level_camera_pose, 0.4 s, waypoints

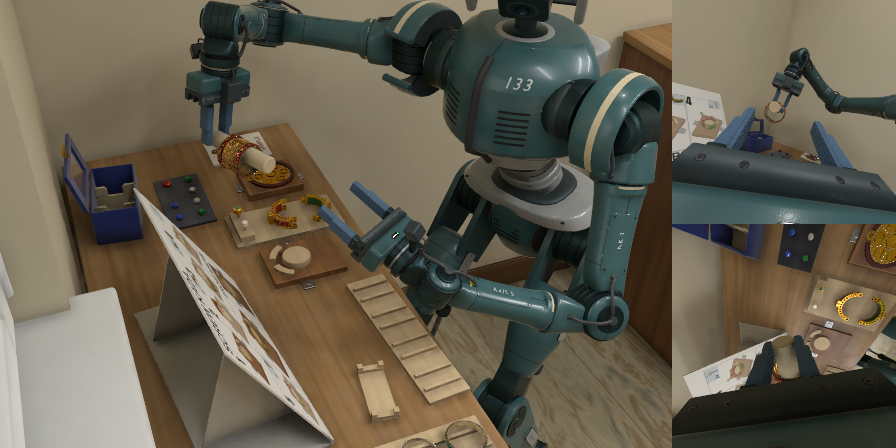R -224 749 1265, -13 98 -16, 66 21 72, 29. L 5 775 1094, -72 -41 55, 60 1 80, 78. Base. Camera 1007, 0 60 80, 100 1 0
R444687566487598484566521572029 L501694524428459555560501580078 B500500500

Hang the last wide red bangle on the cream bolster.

R412699587483598488584520550000 L501694523428459555561501580078
